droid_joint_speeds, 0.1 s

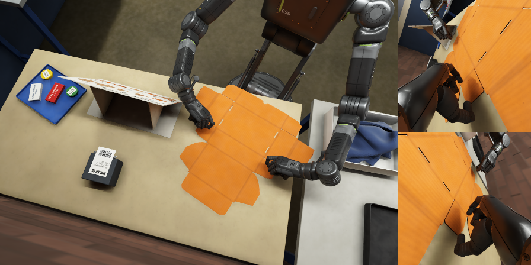R joints 43 29 -40 76 83 -60 -82, 566 -125 827, 40 16 -90, -4 99 15, 29, tips 16 17 107, 16 77 108, 6 44 74, -10 40 66, -21 39 60. L joints 42 27 -16 62 78 -82 -100, 571 242 825, 34 -17 -92, 8 99 -15, 27, tips 16 -18 107, 16 -76 108, 6 -44 74, -10 -40 66, -21 -39 59. Torso joints 305. Base. Camera 866 85 1818, -26 -19 -95, -54 84 -2

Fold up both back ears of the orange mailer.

[-0.02, 0.02, 0.00, 0.02, 0.00, 0.01, 0.00, 0.77, 0.004, -0.064, 0.003, -0.006, 0.060, 0.013, 0.000, 0.000, 0.020, 0.000, 0.000, 0.019, 0.000, 0.000, 0.020, 0.02, -0.02, -0.01, -0.07, -0.01, 0.01, -0.04, 0.71, 0.000, 0.000, 0.000, 0.000, 0.000, 0.000, 0.000, 0.000, 0.000, 0.000, 0.000, 0.000, 0.000, 0.000, 0.000, 0.000, 0.000, 0.000, 0.00]
